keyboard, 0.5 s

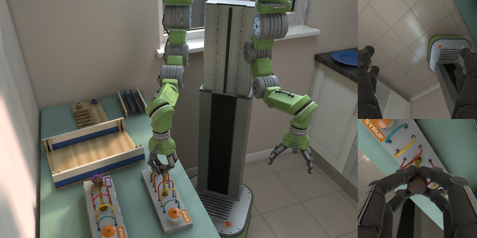R -68 818 911, 0 100 -1, -96 0 28, 0, tips 20 -7 145, 18 9 145, -18 10 145, -18 -9 145. L 424 847 970, 0 100 0, -93 0 36, 126, tips 18 74 147, 18 -74 147, -18 -74 147, -18 74 147. Base. Camera 974, -1 55 84, 100 1 0

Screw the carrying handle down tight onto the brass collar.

R> f1 e10 thumb 0 1 0 middle 0 -1 0 ring 0 1 -1
